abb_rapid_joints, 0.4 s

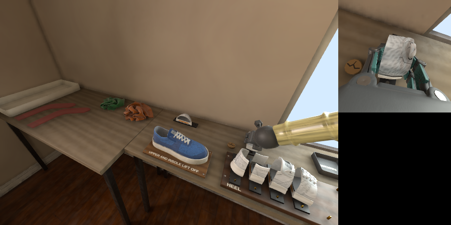R joints 143 43 15 128 -136 -50 -62, 723 -371 36, 67 -25 -70, -35 -94 0, 52. Torso joints 516. Camera 139 9 564, 83 9 -55, 11 -99 0
MoveAbsJ [142.8,43.1,15.3,127.5,-136.5,-50.5,-62.1], vmax, fine, tool0;
g_MoveTo 52.3;
Set_torso [515.5];

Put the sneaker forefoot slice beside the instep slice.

MoveAbsJ [146.7,39.2,17.0,128.2,-120.6,-62.7,-54.3], vmax, fine, tool0;
g_MoveTo 42.5;
